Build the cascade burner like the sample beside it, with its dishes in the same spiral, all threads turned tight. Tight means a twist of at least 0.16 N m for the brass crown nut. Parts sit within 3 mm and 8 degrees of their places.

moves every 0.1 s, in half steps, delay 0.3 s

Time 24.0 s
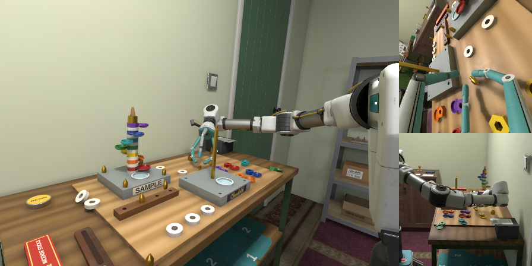C510 R505561451486557419510582557030t500479699i519511700m481511700e597521473

hold
hold
hold
Rt500495500i497498500m503498500
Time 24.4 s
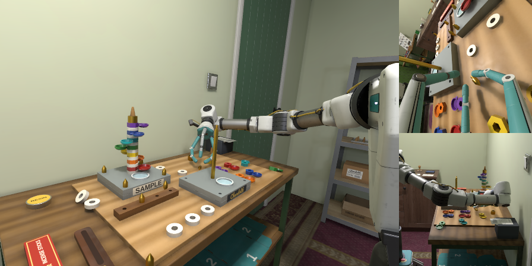C510 R505561451489557419508582556030t500479699i519511700m481511700e596521473

hold
Rt500495500
Rt500495500
Rt500495500
Rt500494500
Rt500494500
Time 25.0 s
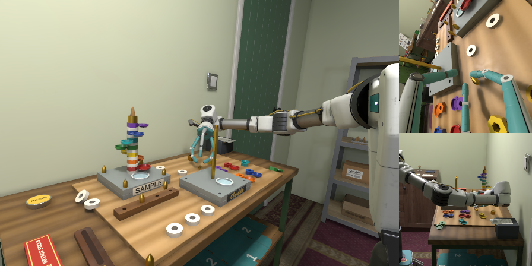C510 R505561451489557419508582557029t500473700i516509700m484509700e596521473

Rt500494500
Rt500495500
hold
Rt500499500
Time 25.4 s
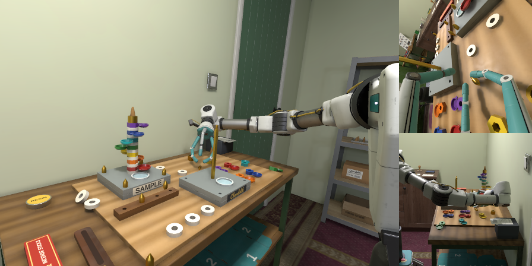C510 R505561451489557419508582557034t500466700i516509700m484509700e596521473

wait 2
R500502496
R500508496
R500512498
R500514498502498502500
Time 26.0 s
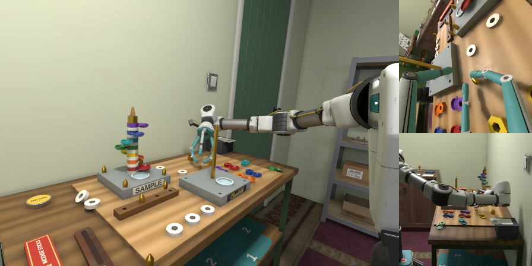C510 R505561451489557419508582557037t500462700i516509700m484509700e596521473

R500514498
R500514496
R500514498
R500514498
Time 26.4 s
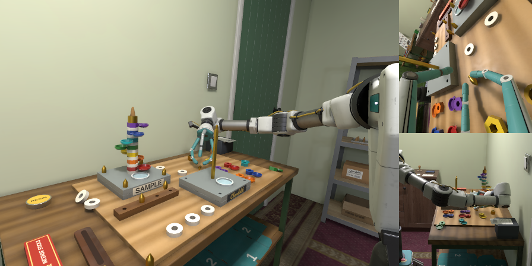C510 R505564451489558419507582557037t500462700i516509700m484509700e596522473

R500514498
R500512496
hold
hold
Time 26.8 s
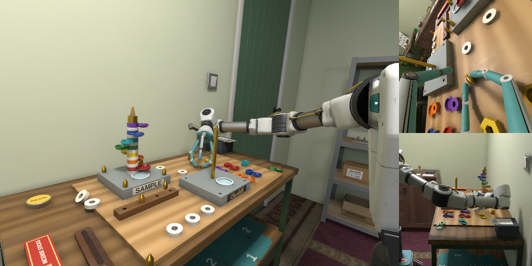C510 R505567451489558419507582557037t500462700i516509700m484509700e595523472

hold
Ri497498501m503498501
hold
Ri496498500m504498500
Ri495497499m505497499
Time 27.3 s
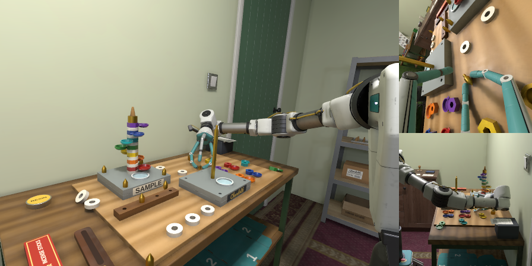C510 R505568451489558419507582557036t500462700i515509700m485509700e595523472

Ri495497499m505497499
Ri495497499m505498499
Ri494498499m506499499
Ri493498498m507500499
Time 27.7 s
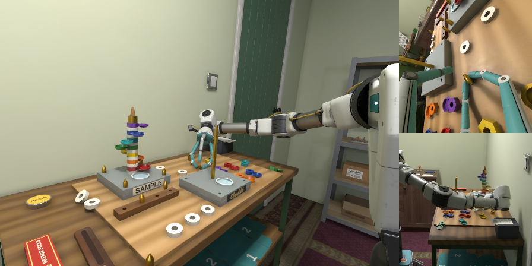C510 R505568451489558419507582557030t500462700i512506700m488506700e595523472

Ri492499498m508500499
Ri491499497m509500498
Ri490500497m510500497
hold
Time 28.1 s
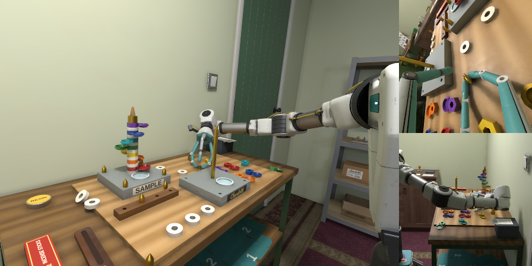C510 R505568451489558419507582557030t500462700i511505701m489506701e595523472

hold
R502482498
R500462494502500498500
R497432482516500497500e508456514
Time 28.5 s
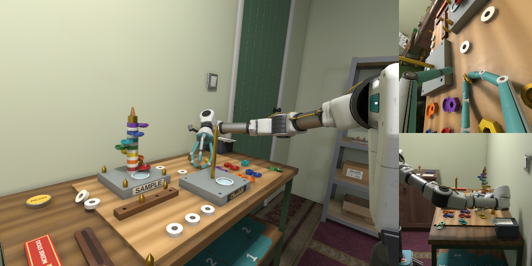C510 R505568451489558419507582557030t500462700i511506700m489507701e595523472

R491414462536498495500
R484410435558498492500
R477422411574498491500
R472444397582498489500
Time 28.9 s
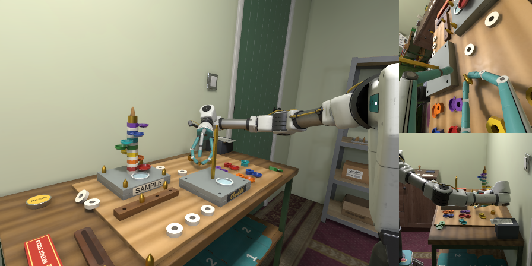C510 R505559449490565424508576564030t500462700i511506700m489507701e597517474

R472460395586498489500
R472476395586498489500
R472486395588498489500
R472498393588498489500e352410425
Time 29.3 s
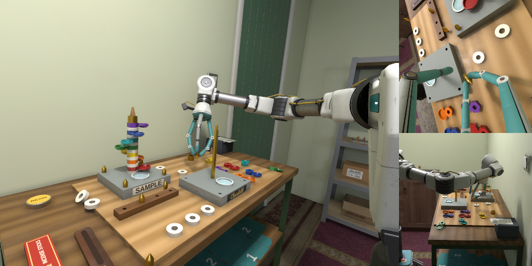C510 R501550435496593463511537592030t500462700i511506700m489507701e590501475

R472508391588498491500e342390395
R476524387584498493500e339384362
R480534391578498493500e346388333
R487540414560498494500e381418346
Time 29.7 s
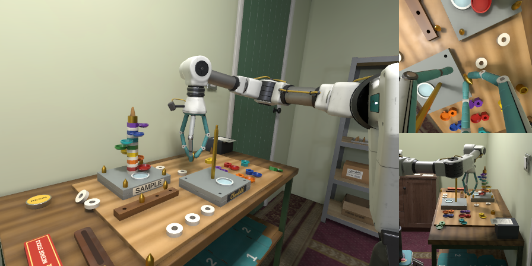C510 R496550420502599516510483598030t500462700i511506700m489507701e564484462

R492534440542500495500e420448377
R499522468520500499500e460474431
Re485492473
hold
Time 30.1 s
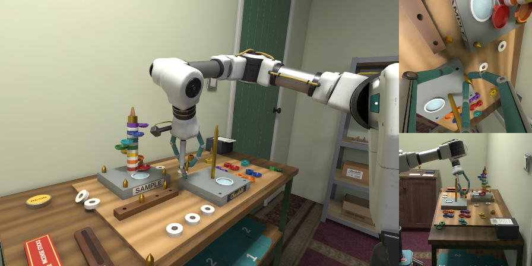C510 R493555407505584555507445583030t500462700i511506700m489507701e541467435

hold
hold
hold
R500502496496500502500
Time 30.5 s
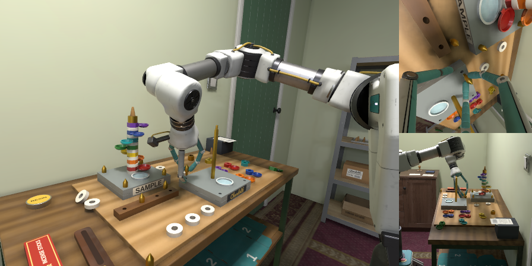C510 R493556406505582557507443582030t500462700i511506700m489507701e540466431

R498506496494500502500
R498510496494500502500
R500512496
R500512498
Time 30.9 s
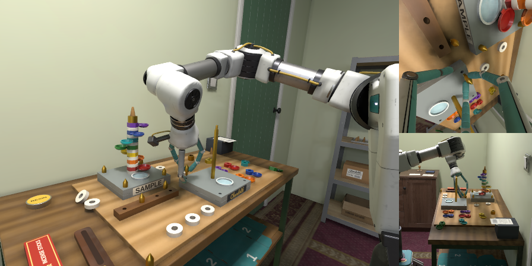C510 R493557405505583555508444583030t500462700i511506700m489507701e540466432

R500512498
R500510498
R500510496
R500510496
